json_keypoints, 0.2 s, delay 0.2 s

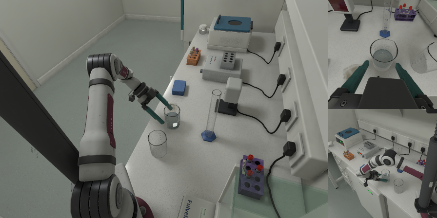R 290 333 56, 46 -54 -71, -76 -64 0, 80. Camera 89 -174 658, 25 65 -72, 90 -42 -7
{"arm": {"points": [235.4, 397.8, 140.4, 328.5, 365.1, 55.9, 252.4, 300.9, 55.5]}}

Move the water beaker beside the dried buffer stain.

{"arm": {"points": [203.6, 436.9, 213.0, 296.7, 403.8, 128.6, 220.4, 339.9, 128.3]}}
